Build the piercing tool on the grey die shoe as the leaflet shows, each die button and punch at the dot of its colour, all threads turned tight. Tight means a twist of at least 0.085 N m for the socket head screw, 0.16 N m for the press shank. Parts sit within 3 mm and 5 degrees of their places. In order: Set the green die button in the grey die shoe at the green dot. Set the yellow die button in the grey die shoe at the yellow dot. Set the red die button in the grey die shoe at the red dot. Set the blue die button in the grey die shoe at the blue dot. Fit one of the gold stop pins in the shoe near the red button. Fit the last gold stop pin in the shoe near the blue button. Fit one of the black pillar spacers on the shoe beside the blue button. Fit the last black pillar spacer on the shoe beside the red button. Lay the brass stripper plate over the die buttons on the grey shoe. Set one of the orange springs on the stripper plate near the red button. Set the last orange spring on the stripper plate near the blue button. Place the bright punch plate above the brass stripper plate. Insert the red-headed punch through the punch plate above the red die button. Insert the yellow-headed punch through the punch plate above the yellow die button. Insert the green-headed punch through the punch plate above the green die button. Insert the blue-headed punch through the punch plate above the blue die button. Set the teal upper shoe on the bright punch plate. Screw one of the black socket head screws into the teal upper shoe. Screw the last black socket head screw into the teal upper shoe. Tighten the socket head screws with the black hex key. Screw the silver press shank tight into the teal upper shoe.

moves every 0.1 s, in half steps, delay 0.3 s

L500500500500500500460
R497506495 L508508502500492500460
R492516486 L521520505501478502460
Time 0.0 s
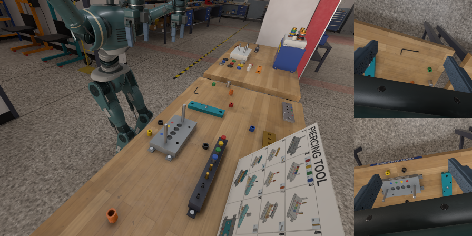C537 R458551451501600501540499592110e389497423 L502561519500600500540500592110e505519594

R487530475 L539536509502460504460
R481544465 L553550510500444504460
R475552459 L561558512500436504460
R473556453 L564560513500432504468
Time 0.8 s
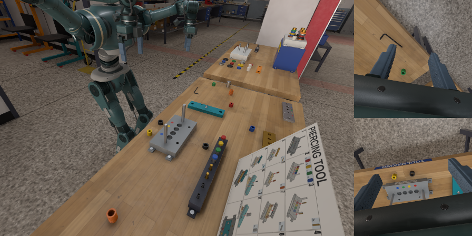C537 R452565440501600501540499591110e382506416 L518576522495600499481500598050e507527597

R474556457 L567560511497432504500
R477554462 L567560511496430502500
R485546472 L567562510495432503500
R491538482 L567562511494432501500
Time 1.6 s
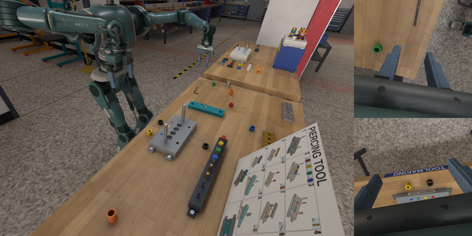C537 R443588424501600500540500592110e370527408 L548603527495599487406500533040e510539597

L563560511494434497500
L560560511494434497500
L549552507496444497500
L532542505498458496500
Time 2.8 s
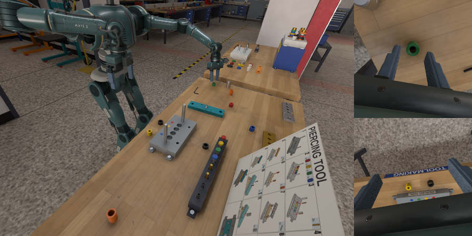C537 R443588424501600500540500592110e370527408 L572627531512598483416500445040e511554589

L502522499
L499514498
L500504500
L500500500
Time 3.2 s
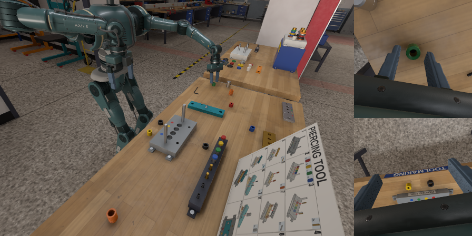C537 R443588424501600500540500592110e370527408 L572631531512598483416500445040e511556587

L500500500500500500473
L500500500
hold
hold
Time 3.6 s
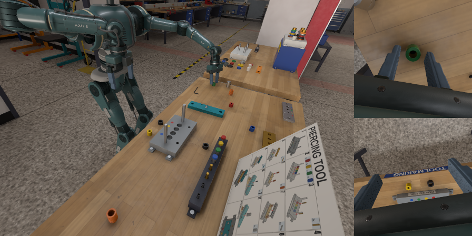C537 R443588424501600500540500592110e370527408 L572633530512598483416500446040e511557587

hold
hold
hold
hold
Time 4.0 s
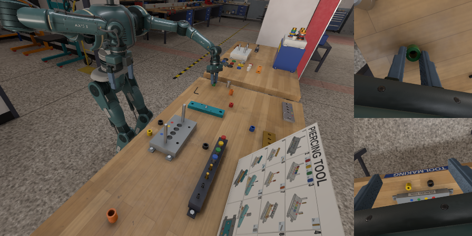C537 R443588424501600500540500592110e370527408 L572633530512598483416500446022e511557587

L497482499e502484504
L491462500500502500500e501468515
Re502504499 L463452499500508500500
L433454498498512501500
L410460498499512503500
L400464500501512502500
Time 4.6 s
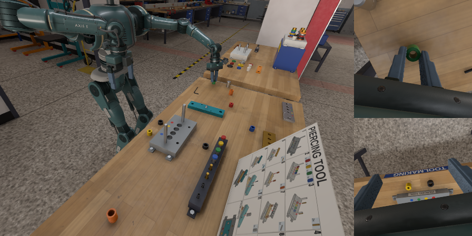C537 R443588424500600500540500592110e370527408 L571627530512598482415501447022e511554588

L397470499500512500500
L394472498498514501500
L397474499499514503500
L402478499501514502500e487474527
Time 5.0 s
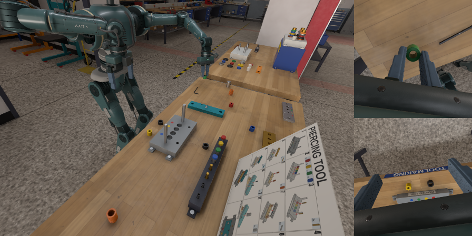C537 R443588424501600500540500592110e370528407 L551619530510598481411500455022e509545601

L424492498501510502500
L449502498501508502500
L475506500
hold
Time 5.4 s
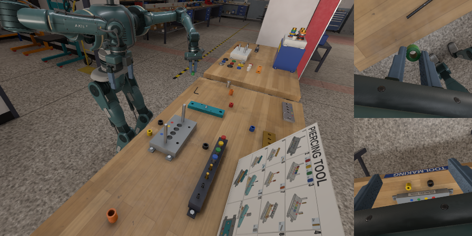C537 R443588424501600500540500592110e370528407 L530614530508598480407500464022e506539610

hold
hold
B502499498
B509495490
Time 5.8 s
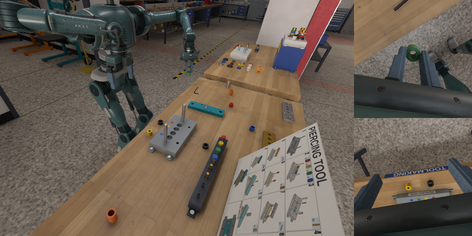C537 R443588424501600500540500592110e370528407 L525615530507598481406500466022e506539611

B518490479
R502502495501500502500 B528485469
B537480460
B544475451
L501500497 B549471444
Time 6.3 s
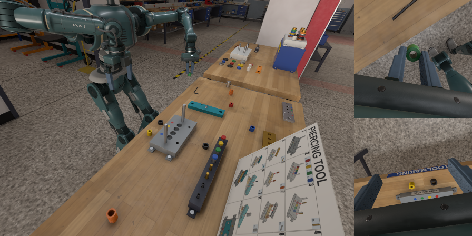C537 R442588420501600500543500590110e369528405 L527615524506598480405500469022e511539605

B553468439
B556466436
B558465434
B558466434
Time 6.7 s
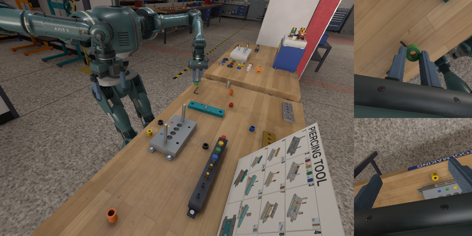C537 R437588398500600500555500583110e363527394 L536615488503598480401499483022e531539571

B555467437
B550470442
B545473448
B540477454
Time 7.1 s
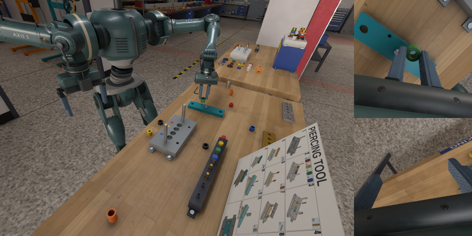C537 R425588368500600500571500571110e351527379 L540615438499598480400499503022e551539520

B532482463
B523487474
R500498504 B514493485
hold
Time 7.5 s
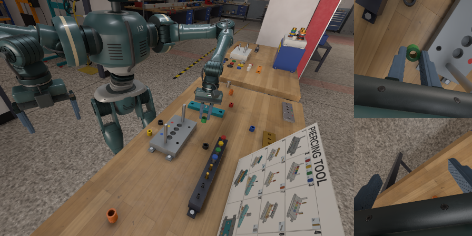C537 R410588347500600500581500559110e339527370 L535615397496598480402500519022e560539477

hold
hold
hold
hold
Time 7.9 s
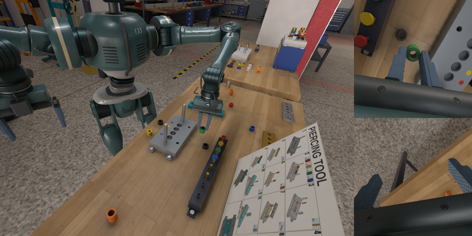C537 R405588340500600500584500554110e335527367 L532615383495598480403500524022e561539462

hold
hold
L479504500500504500500
L455510497500510500500
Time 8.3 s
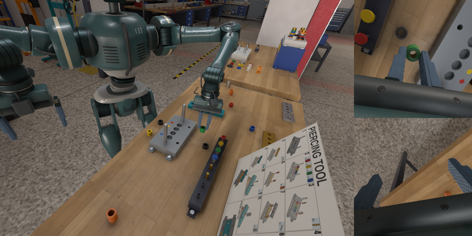C537 R405588341500600500584500554110e336527367 L532615384495598480403500524022e561539463

L430518501500516500500
L411522507500520500500
L405522517498520501500
L410520523498520501500
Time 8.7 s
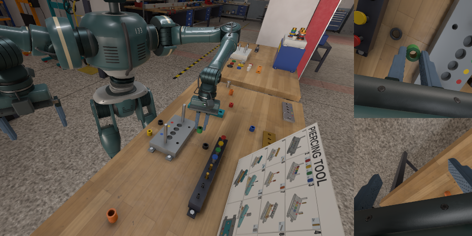C537 R405588341500600500584500554110e336527367 L528616384494598480404500527022e560539460

L429516525500516500500e488500470
L451510519500510500500e489496476
L474506512500506500500
hold
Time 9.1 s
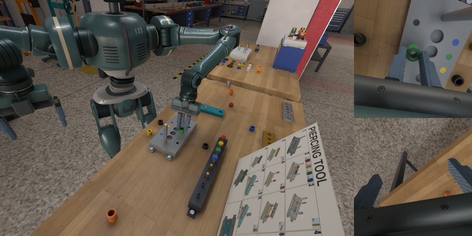C537 R405588341500600500584500554110e336527367 L509621387491598481409500541022e558541452

L500500500
hold
L500500500
L500504500
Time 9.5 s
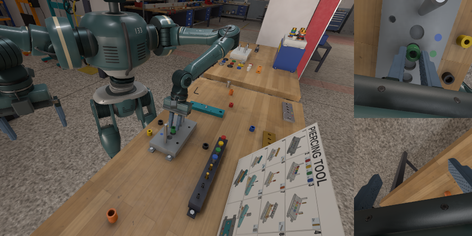C537 R405588341500600500584500554110e336527367 L502623390491598481411500546022e557540449

L498508501
L498510501
L499512503
L501512502
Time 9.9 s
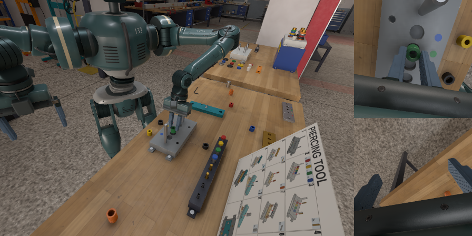C537 R405588341500600500584500554110e336527367 L502623390491598481411500546022e557540449

L500512500
L500512500
L500512500
L500510500
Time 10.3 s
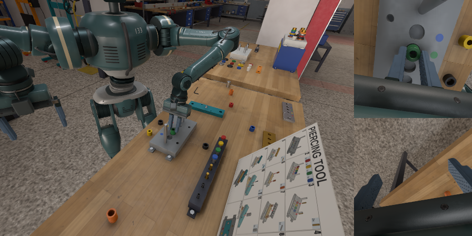C537 R405588341500600500584500554110e336527367 L502626390491598481411500546022e557542449

L500510500
hold
L500502500
hold
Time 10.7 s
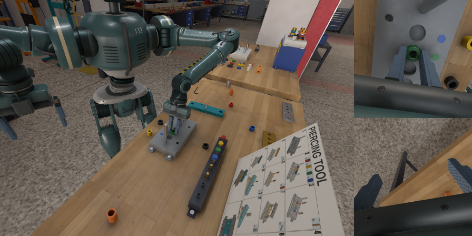C537 R405588341500600500584500554110e336527367 L502628390491598481411500546022e557543448

hold
L500502500502500499510
hold
hold
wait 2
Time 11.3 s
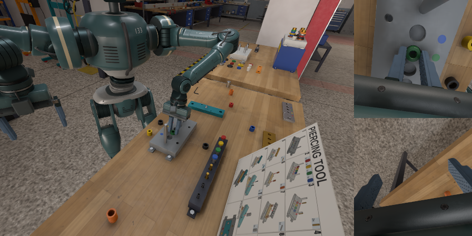C537 R405588341500600500584500554110e336527367 L502629390491598482411500546027e557544448

hold
L498484501500504500500
L494470501502510499500
L475470504505526497500
L449480507509544495500
L428492509511556492500
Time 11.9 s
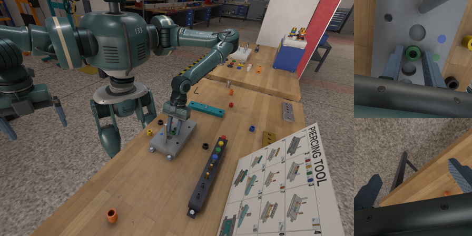C537 R405588341500600500584500554110e336527367 L501628390491598482412500547032e557543448

L415502512512560489507e446488418
L415510512511560487500
L425514509507556487500
L446518506504546491500
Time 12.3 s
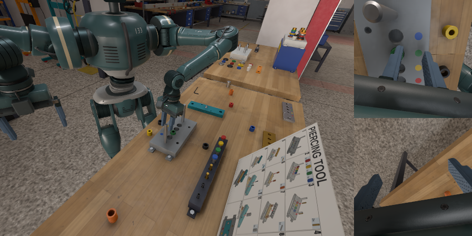C537 R405588341500600500584500554110e336527367 L492623392491599491429500570032e552540440

L471520504503532494500
L488514502503516496500
hold
hold
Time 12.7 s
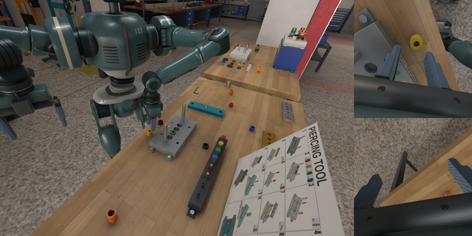C537 R405588341500600500584500554110e336527367 L476626394498600499462500593039e539540424

hold
L502512499
L502524499
L501530502498500501500
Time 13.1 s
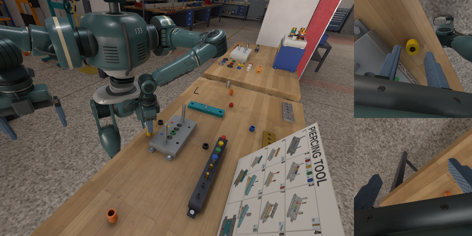C537 R405588341500600500584500554110e336527367 L474628394500600500469500595039e537541422

L501526502
L500514500
hold
L500500500
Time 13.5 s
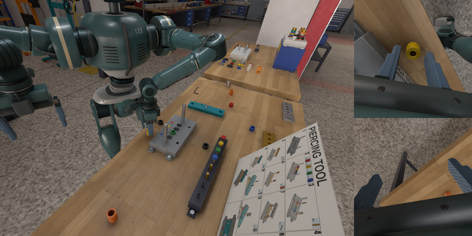C537 R405588341500600500584500554110e336527367 L475633394499600500469500595039e537544422

L500500500500500500473
hold
hold
hold
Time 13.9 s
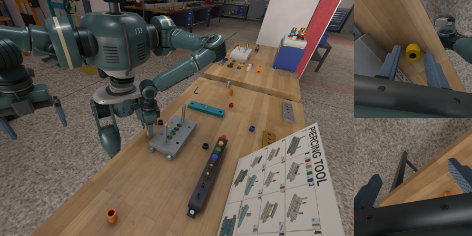C537 R405588341500600500584500554110e336527367 L475634394499600499469500595039e537545421

hold
hold
hold
hold
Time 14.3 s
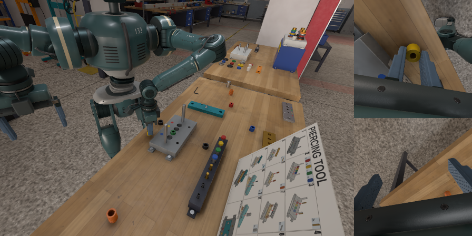C537 R405588341500600500584500554110e336527367 L475634394499600499469500595023e537545421

L501478502500496500500
L505456502500490500500
L523446501500480500500
L546446505502470499500e533458539
L571462509502464499500
L590478511500460500500
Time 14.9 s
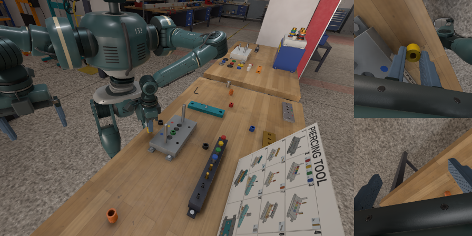C537 R405588341500600500584500554110e336527367 L476628395499600499464500593023e538542423

L598494513500462500500
L593504511502466499500
L570514508502472499500
L540518503501480497500
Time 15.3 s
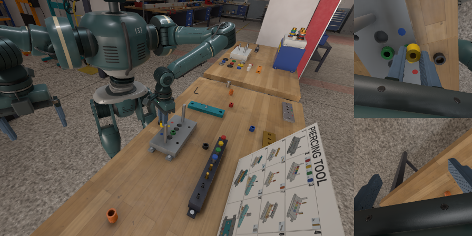C537 R405588341500600500584500554110e336527367 L492621396499600499440500580023e548536434

L517512502501490497500
L504504500500496500500
L500500500
hold
